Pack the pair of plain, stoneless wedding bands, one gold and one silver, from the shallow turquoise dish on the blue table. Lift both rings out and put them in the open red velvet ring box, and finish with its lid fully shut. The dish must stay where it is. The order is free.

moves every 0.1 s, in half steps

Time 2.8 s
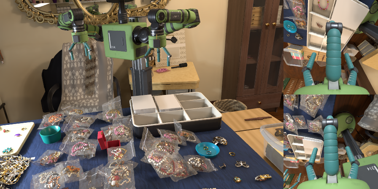C522 R413568570500600500420500560102e378522629 L514573531500600500420500560102e563525580

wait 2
L498502498
L497504494498500502500
L493506487495500506500
L492508483493498507500e502504500
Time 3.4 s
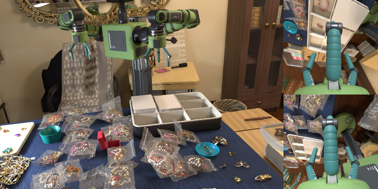C522 R413568570500600500420500560102e378522629 L514574530499600499420500560102e563526580

L488510477493498509500e500500500
L487512473491498509500
L483514468489500511500
L482516462487498513500e502512496
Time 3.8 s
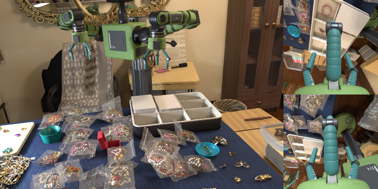C522 R413568570500600500420500560102e378522629 L511576525493600494419498559102e563527579

L480518456484498515500e500508496
L479520450482498516500e500504498
L477520447480498518500e502510498
L476518443478498520500e502514496
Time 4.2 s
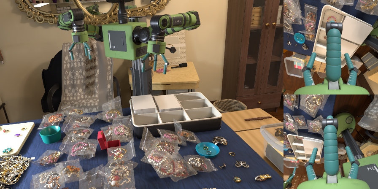C522 R413568570500600500420500560102e378522629 L508579517484597485419496559102e563528578

L474516437476498520500e503518494
L475516433474498521500e501514494
L475516431472498521500e501516494
L477514429470498523500e502518496
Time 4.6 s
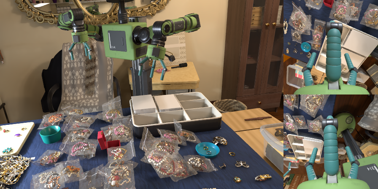C522 R413568570500600500420500560102e378522629 L503582506472591470419494558102e563531577

L477510425468498523500e503520494
L480508424466498523500e501522492
L480504424464500522500e501518494
L481502426462500522500
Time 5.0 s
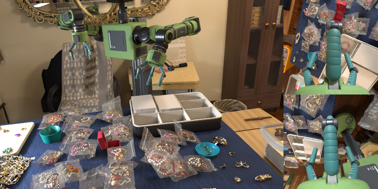C522 R413568570500600500420500560102e378522629 L499584493461579454419494559102e563535576

L483498428458500522500
L485494432457500524500
L486490436455502524500
L490486443453504523500
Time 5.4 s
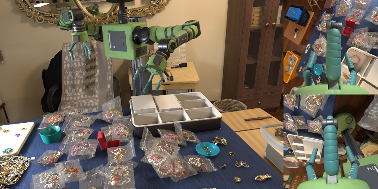C522 R413568570500600500420500560102e378522629 L496583481450559437420498560102e563540575

L491482449451504523500
L490474455451502525500
L490462461451502529500
L491450469452502535500
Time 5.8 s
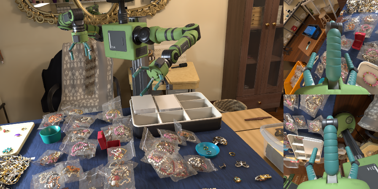C522 R413568570500600500420500560102e378522629 L494579473442531425421503562102e563544573

L495434473453502546500
L498414480454500558500
L506392484457500572500
L519366490459502590500
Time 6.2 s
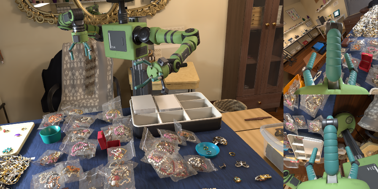C522 R413568570500600500420500560102e378522629 L493565469438490422422495562102e562551572

L540342498463508611500
L569326509463516631500
L604320521461526649500
L639334534456536660500
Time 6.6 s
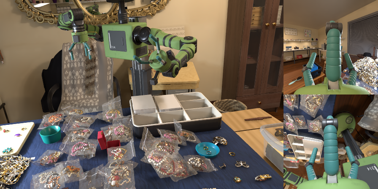C522 R413568570500600500420500560102e378522629 L503537469461436434446458573102e557561568

L666362547447544666500e443566468
L683404557439550663500e435558463
L691446563427552662500e426550460
L692490566413548662500e412544457
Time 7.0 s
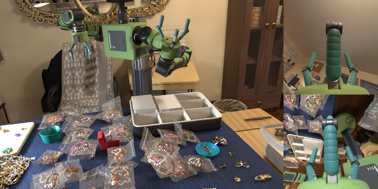C522 R413568570500600500420500560102e378522629 L533517478527411463514465593102e547571562

L687528563403540665500
L664552549406528657500
L628552527421518641500
L594536503444514617500e397462449
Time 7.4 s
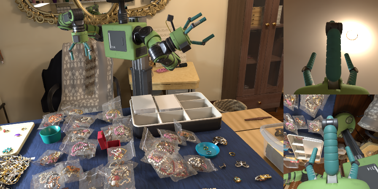C522 R413568570500600500420500560102e378522629 L563523487590458489530542586102e530575554

L572516487462516597500e404448456
L555506473474520582500e415434463
L540500464479526572500e429422471
L525500454479532566500e436414475
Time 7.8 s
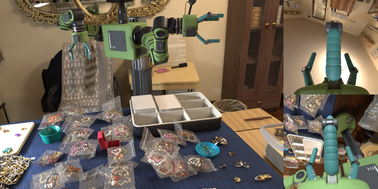C522 R413568570500600500420500560102e378522629 L574525483598508483507568573102e515564548

L513500451480534562500e441414486
Re500502500 L503504452480534558500e449414491
L498510458480532554500e458416496
L499520466483528549500e464424500
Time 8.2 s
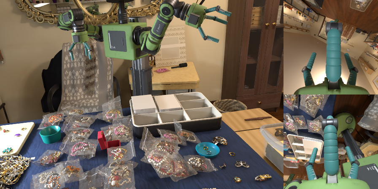C522 R413568570500600500420500560102e378523629 L575526475584539463494576565102e506549546

L504534476489520545500e475432506
L505548486496516540500e485446505
L507558493502512536500e497456506
L504570498507510533500e497464506
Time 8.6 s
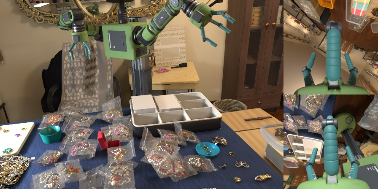C522 R413568570500600500420500560102e378522629 L576533472567557453481575563102e503539547

L500574502509508531500e502466504
L492578503511508529500e497470506
L486576503511510527500e502474504
L478572500511510527500e503476506
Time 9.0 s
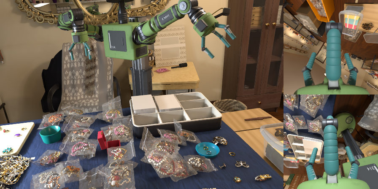C522 R413568570500600500420500560102e378523629 L575547473553571453472567569102e502534548

L470568497512512525500e503478506
L464562496512512523500e503478506
L460556494510514521500e502480504
L458550494508514521500e501480506
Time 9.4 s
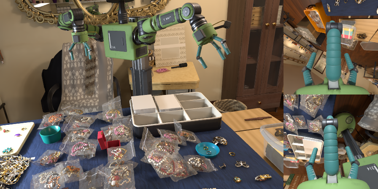C522 R413568570500600500420500560102e378523629 L569558472539580455469557576102e503530549

L457544492508514519500e503484506
L456540494506514517500e502486504
L455534491507514515500e502488504
L456530494505514513500e500486502
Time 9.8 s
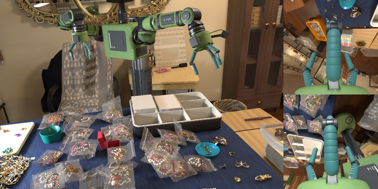C522 R413568570500600500420500560102e378523629 L562565471527586456470551581102e503527550

L458524494505512513500e500488504
L464520494503512510500e500488504
L466516495503510508500e502492502
L472514495501508506500e500492502
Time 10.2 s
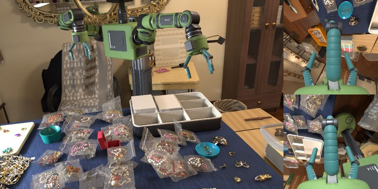C522 R413568570500600500420500560102e378522629 L555569470518588456473547584102e503525550

L476510496501506506500e500494502
L482508498501506506500
L488504499
L494504499
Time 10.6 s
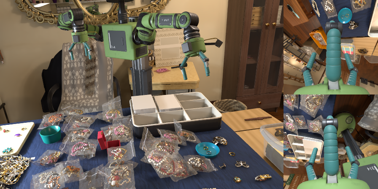C522 R413568570500600500420500560102e378522629 L551571469513589456474546585102e503524551

hold
hold
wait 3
L500502500
Re502502500 L500506500e500504500
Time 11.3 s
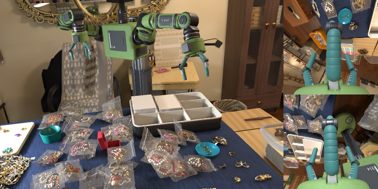C522 R413568570500600500420500560102e378522629 L551571469513589456474545585102e503525551

R500498500e504506500 L500512500e502510500
Re506510501 L500518500e502518502
Re508512501 L500522500e502524500
Re510516501 L500528500e500530500
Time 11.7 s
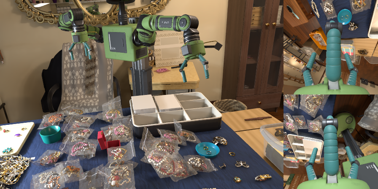C522 R413567570500600500420500560102e379524629 L551574469513589457474545585102e503527551

Re510518501 L500532500e500534500
Re512520501 L500538500e500538500
Re514522501 L500542500e500542500
Re518524502 L500546500e500546500
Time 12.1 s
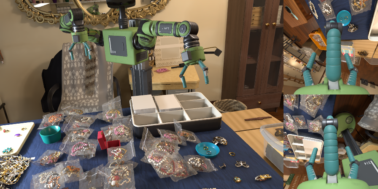C522 R413567570500600500420500560102e381527629 L551580469513589456474545585102e503534551

Re520528500 L500550500e500550500
Re522528500 L500552500e500552500
Re522530500 L500554500e500552500
Re524530500 L500554500e500552500
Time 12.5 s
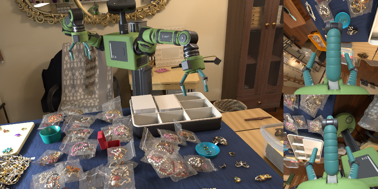C522 R413567570500600500420500560102e384532630 L551589469513589456474545585102e503543551

Re526530499 L500554500e500554500
Re528530499 L500554500e500554500
Re530530499 L500554500e500554500
Re532530499 L500554500e500552500
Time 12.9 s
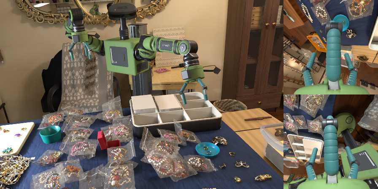C522 R413567570500600500420500560102e389538629 L551599469513589456474545585102e503552551

Re536530500 L500552500e500552500
Re540528500 L500548500e502552500
Re544522502 L500544500e502548500
R500502500e546514505 L500540500e502542500
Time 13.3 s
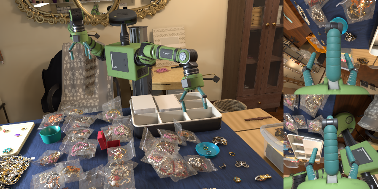C522 R413567570500600500420500560102e395543629 L551608469513589456474545585102e503561551

Re546508507 L500536500e500536500
Re542506506 L500530500e500532500
Re540506504 L500526500e500526500
Re534506503 L500520500e500520500
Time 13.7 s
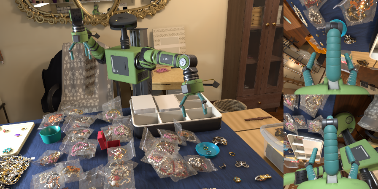C522 R413567570500600500420500560102e403544630 L551613469513589456474546585102e503567551

L500516500e500514500
hold
hold
hold
